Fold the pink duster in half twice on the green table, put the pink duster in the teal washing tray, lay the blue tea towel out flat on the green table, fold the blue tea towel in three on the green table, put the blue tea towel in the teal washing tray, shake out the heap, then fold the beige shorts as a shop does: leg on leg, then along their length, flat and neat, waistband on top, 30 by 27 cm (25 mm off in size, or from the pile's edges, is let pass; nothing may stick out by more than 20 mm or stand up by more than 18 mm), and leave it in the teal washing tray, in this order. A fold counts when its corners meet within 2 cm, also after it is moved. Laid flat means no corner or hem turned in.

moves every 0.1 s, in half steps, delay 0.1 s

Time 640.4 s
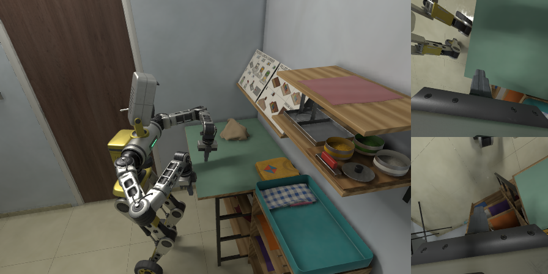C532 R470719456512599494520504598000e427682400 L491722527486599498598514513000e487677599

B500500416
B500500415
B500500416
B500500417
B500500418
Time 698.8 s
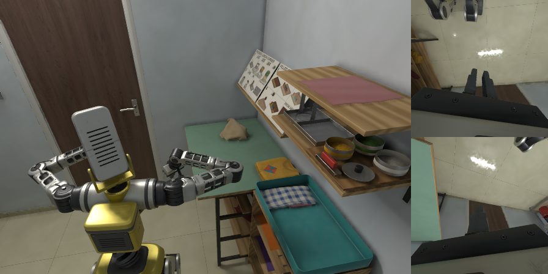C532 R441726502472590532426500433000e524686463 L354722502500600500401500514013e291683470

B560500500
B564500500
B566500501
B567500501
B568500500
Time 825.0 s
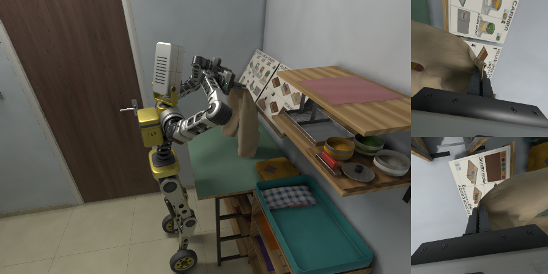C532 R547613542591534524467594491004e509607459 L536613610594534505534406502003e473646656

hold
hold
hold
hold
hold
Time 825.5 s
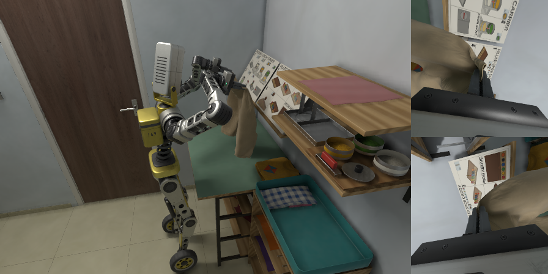C532 R547613542591534525467594491004e509607459 L536613610594534505534406502003e473646656

hold
hold
hold
hold
hold
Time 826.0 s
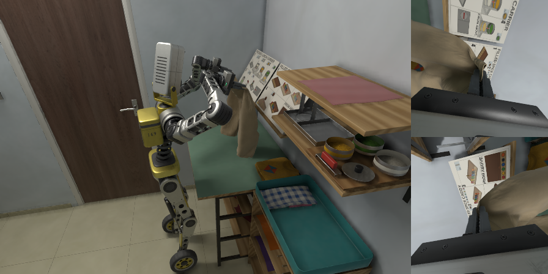C532 R547613542591534524467594491004e509607459 L536613610594534506534406502003e473646656

hold
hold
hold
hold
hold
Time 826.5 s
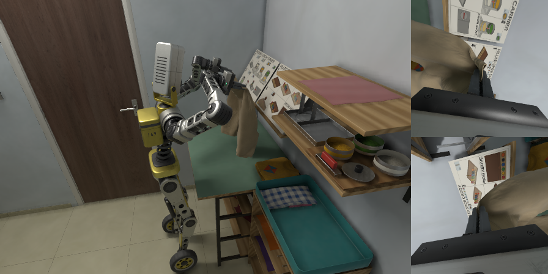C532 R547613542591534524467594491004e509607459 L536613610594534506534406502003e473646656

hold
hold
hold
hold
hold
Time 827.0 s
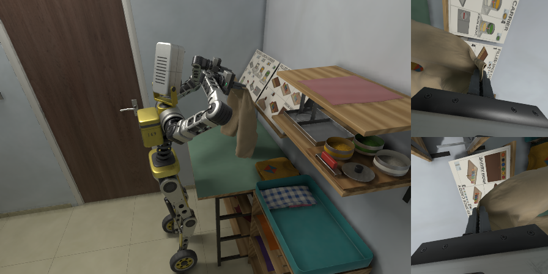C532 R547613542591534524467594491004e509607459 L536613610594534506534406502003e473646656

hold
hold
hold
hold
hold
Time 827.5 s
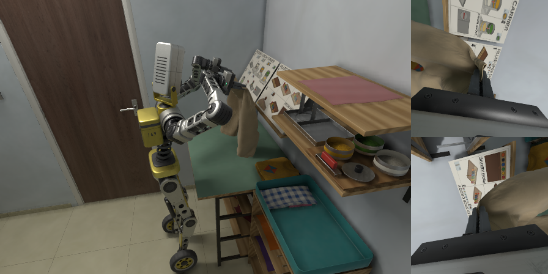C532 R547613542591534525467594491004e509607459 L536613610594534505534406502003e473646656

hold
hold
hold
hold
hold
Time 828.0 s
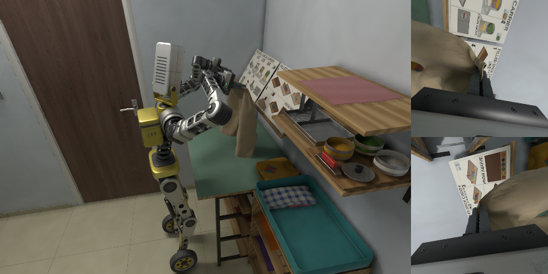C532 R547613542591534524467594491004e509607459 L536613610594534505534406502003e473646656

hold
hold
hold
hold
hold
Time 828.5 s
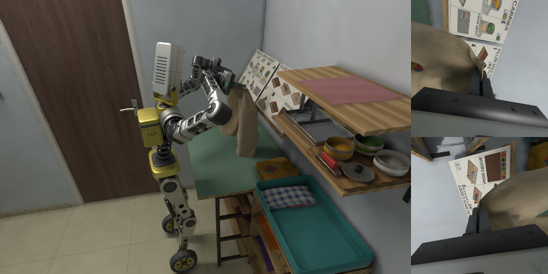C532 R547613542591534524467594491004e509607459 L536613610594534506534406502003e473646656

hold
hold
hold
hold
hold
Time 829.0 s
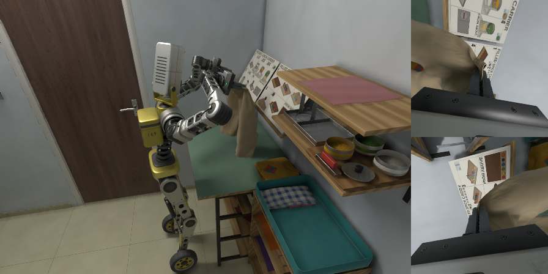C532 R547613542591534524467594491004e509607459 L536613610594534506534406502003e473646656

hold
hold
hold
hold
hold
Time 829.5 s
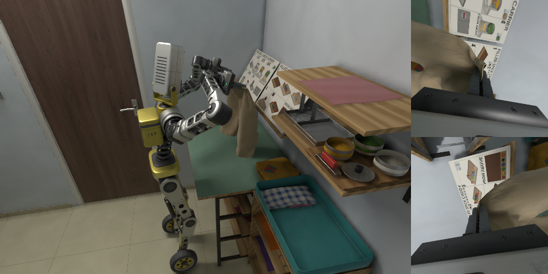C532 R547613542591534524467594491004e509607459 L536613610594534506534406502003e473646656

hold
hold
hold
hold
hold
hold
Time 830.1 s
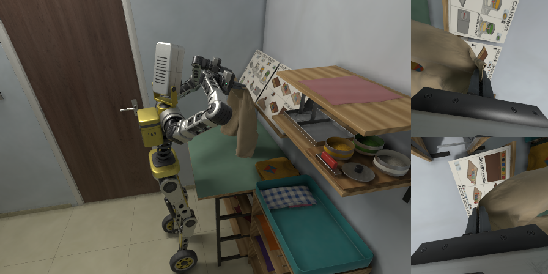C532 R547613542591534524467594491004e509607459 L536613610594534505534406502003e473646656

hold
hold
R501500497500500500500 L500500504
R501500493 L499500507
R502500488499500503500 L497500512501500502500
R500500485 L496500515500500504500
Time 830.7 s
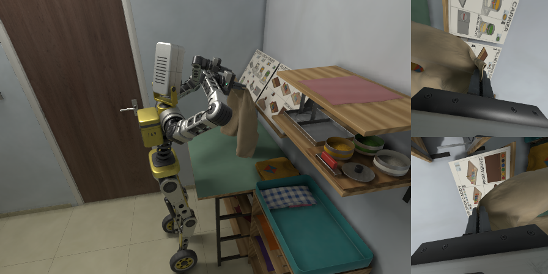C532 R547613541591535524467594491004e509608458 L536613611594534505534406502003e473646657

R502498484499500503500 L496500517
R503498486499500503500e492502486 L496498517501500502500
R502498488 L497498514
R500500491 L498498510501500502500
L500500504
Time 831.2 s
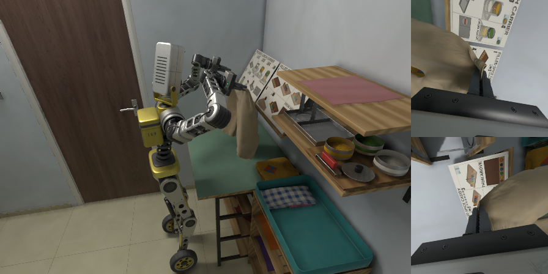C532 R548613538590537524464593490004e508609455 L535613615593537505536407502003e471646659

R501500497
hold
hold
hold
hold
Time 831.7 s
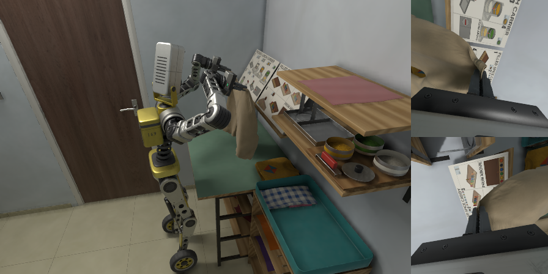C532 R548613537590537524464593490004e508609454 L535613615593537505537407502003e471646659

B499500499
B494500491
B484500475
L497496497499500498500 B472501458
R494496492500502500500 B463502445
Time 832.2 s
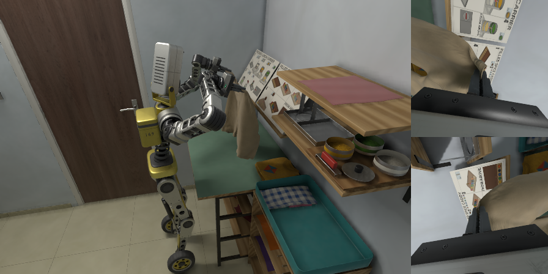C532 R544614531591537520464593492004e502609451 L535613609593537501537407500003e472646656

B458502437
L498500501500500500500 B456502435
B458503438
B465502446
B474501459
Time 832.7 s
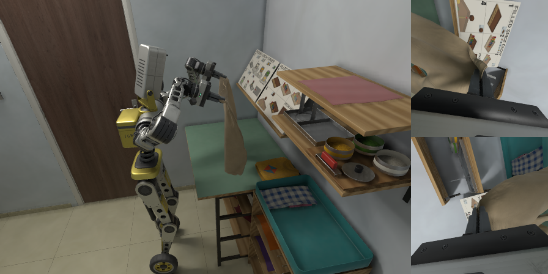C532 R514613499593537498463593501004e457609433 L524613578590537479536407492003e475646640

L504500505 B485501476
R505502502 L504500505 B494501495
L503500507 B494500513
R503500503500500500500 B487499530
L495498504 B478499544
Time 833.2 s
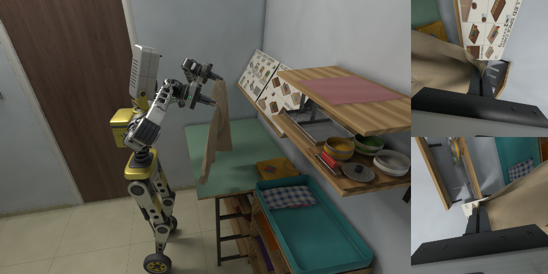C532 R507614496592538494462593502004e441609430 L519613574589537475536407490003e473646635

R492496501 B470499556
B466498564
R498498501500498500500 L497500503500498500500 B465498568
B466498567
R501500497 B468498561
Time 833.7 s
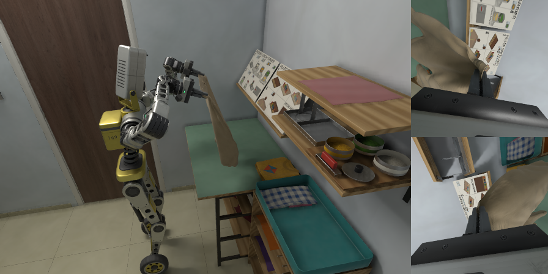C532 R496613521591538516463593493004e448609441 L490613600593537497537407499003e434646648

B473498551
R501500497 B481499538
L504500498 B489500522
L506500499
R503500497500502500500
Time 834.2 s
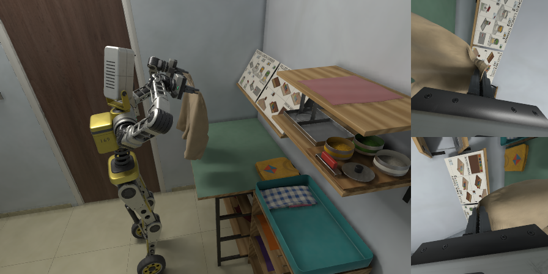C532 R486613535588538530465593488004e451609450 L468613612592537511537407505003e402646652

hold
L500500500
hold
hold
hold
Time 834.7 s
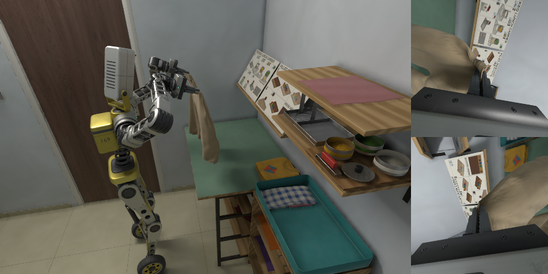C532 R487613535588538529464593488004e451609450 L469613612592537511537407504003e403646651

L500500500
hold
hold
hold
hold
